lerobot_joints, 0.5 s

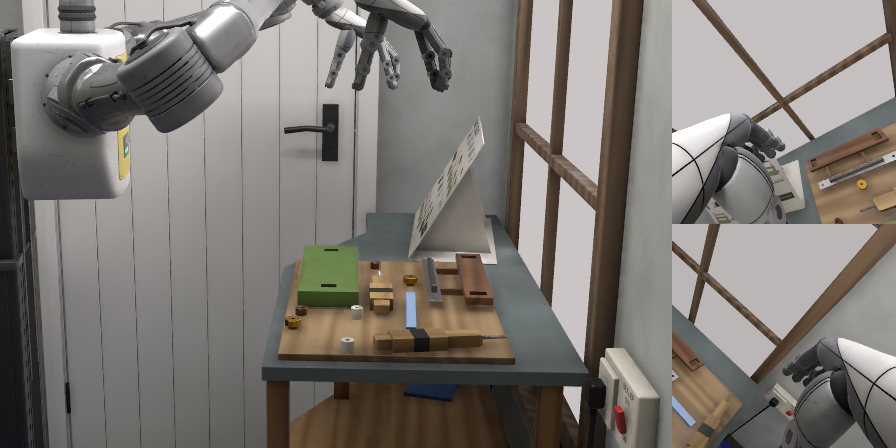R joints 57 88 -18 123 86 -92 50, 551 -390 453, 0 0 -100, 100 0 0, 104, tips 9 -10 133, 25 112 135, 7 113 135, -11 113 131. L joints 96 53 -63 126 74 -96 92, 578 62 403, 0 0 -100, -100 0 0, 104, tips 9 10 133, 25 -112 135, 6 -113 135, -11 -113 131. Torso joints 716. Camera 232 -1849 609, 15 96 -25, 99 -15 1
{"right_j1.pos": 56.6, "right_j2.pos": 88.4, "right_j3.pos": -18.2, "right_j4.pos": 123.4, "right_j5.pos": 86.2, "right_j6.pos": -92.0, "right_j7.pos": 49.7, "right_grip.pos": 100, "right_thumb_x.pos": 8.8, "right_thumb_y.pos": -9.8, "right_thumb_z.pos": 133.1, "right_index_x.pos": 24.9, "right_index_y.pos": 111.8, "right_index_z.pos": 135.0, "right_middle_x.pos": 6.5, "right_middle_y.pos": 112.5, "right_middle_z.pos": 135.3, "right_ring_x.pos": -11.4, "right_ring_y.pos": 112.9, "right_ring_z.pos": 131.4, "left_j1.pos": 95.8, "left_j2.pos": 53.3, "left_j3.pos": -63.3, "left_j4.pos": 126.3, "left_j5.pos": 74.0, "left_j6.pos": -96.1, "left_j7.pos": 92.0, "left_grip.pos": 100, "left_thumb_x.pos": 8.8, "left_thumb_y.pos": 9.9, "left_thumb_z.pos": 133.1, "left_index_x.pos": 24.9, "left_index_y.pos": -112.4, "left_index_z.pos": 134.9, "left_middle_x.pos": 6.5, "left_middle_y.pos": -112.6, "left_middle_z.pos": 135.3, "left_ring_x.pos": -11.3, "left_ring_y.pos": -113.2, "left_ring_z.pos": 131.3, "t1.pos": 716.4}

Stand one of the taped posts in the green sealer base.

{"right_j1.pos": 71.3, "right_j2.pos": 70.5, "right_j3.pos": -32.0, "right_j4.pos": 116.4, "right_j5.pos": 74.1, "right_j6.pos": -100.4, "right_j7.pos": 55.7, "right_grip.pos": 71, "right_thumb_x.pos": 11.8, "right_thumb_y.pos": 7.2, "right_thumb_z.pos": 134.2, "right_index_x.pos": 24.8, "right_index_y.pos": 95.5, "right_index_z.pos": 135.1, "right_middle_x.pos": 6.5, "right_middle_y.pos": 94.0, "right_middle_z.pos": 135.3, "right_ring_x.pos": -11.4, "right_ring_y.pos": 94.4, "right_ring_z.pos": 131.3, "left_j1.pos": 95.9, "left_j2.pos": 53.3, "left_j3.pos": -63.2, "left_j4.pos": 126.4, "left_j5.pos": 74.1, "left_j6.pos": -96.2, "left_j7.pos": 92.0, "left_grip.pos": 100, "left_thumb_x.pos": 8.8, "left_thumb_y.pos": 9.9, "left_thumb_z.pos": 133.1, "left_index_x.pos": 24.9, "left_index_y.pos": -112.4, "left_index_z.pos": 134.9, "left_middle_x.pos": 6.5, "left_middle_y.pos": -112.6, "left_middle_z.pos": 135.3, "left_ring_x.pos": -11.3, "left_ring_y.pos": -113.2, "left_ring_z.pos": 131.3, "t1.pos": 716.4}
